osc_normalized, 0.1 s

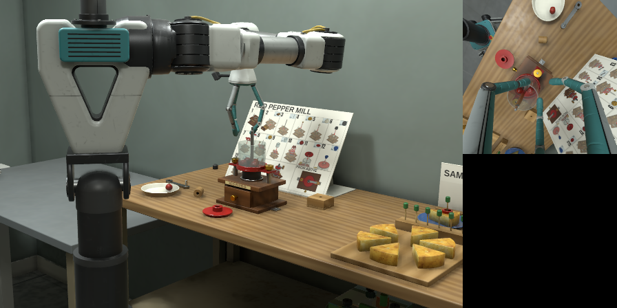R 500 -440 218, 0 0 -100, 68 -74 0, 48, tips 0 -30 199, 26 15 200, -26 15 200. Base. Camera -1366 -18 566, 96 -20 -21, -20 -98 1

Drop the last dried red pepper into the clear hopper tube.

[0.101, 0.084, -0.065, 0.002, -0.003, -0.052, 0.44, 0.000, 0.000, 0.000, 0.000, 0.000, 0.000, 0.000, 0.000, 0.000, 0.000, 0.000, 0.000]
